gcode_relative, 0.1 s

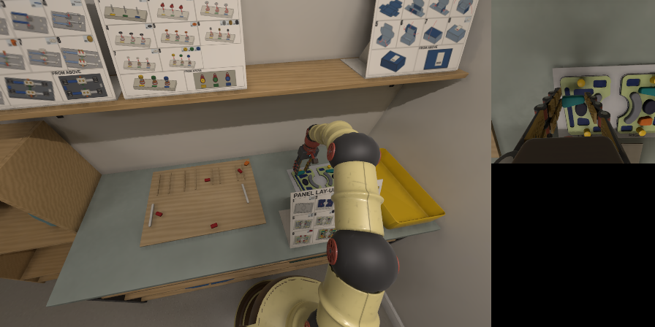R 745 10 79, -1 1 -100, 38 -92 -1, 50. Base. Camera 57 206 904, 62 12 -77, 19 -98 0

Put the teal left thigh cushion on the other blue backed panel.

G91 G1 X3.7 Y-5.1 Z-4.4 A0.0 B0.0 C0.3 S45.0
